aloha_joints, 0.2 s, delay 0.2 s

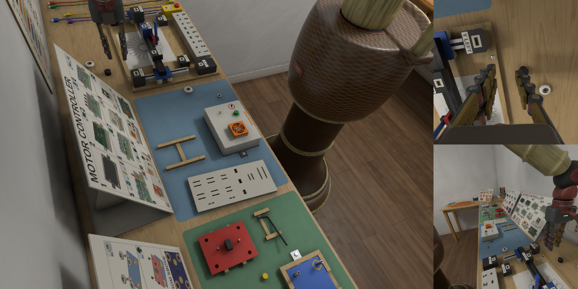R joints 11 61 12 51 1 56 -103, 807 -150 105, -1 1 -100, 100 2 -1, 32. Torso joints 378. Base. Camera 775 703 755, -24 -54 -81, -96 27 10
[0.195, 1.073, 0.216, 0.886, 0.010, 0.970, -1.793, 0.24, 0.378, 0.000, 0.000, 0.000]

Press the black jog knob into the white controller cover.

[0.210, 1.323, 0.114, 0.636, 0.012, 1.054, -1.792, 0.24, 0.378, 0.000, 0.000, 0.000]
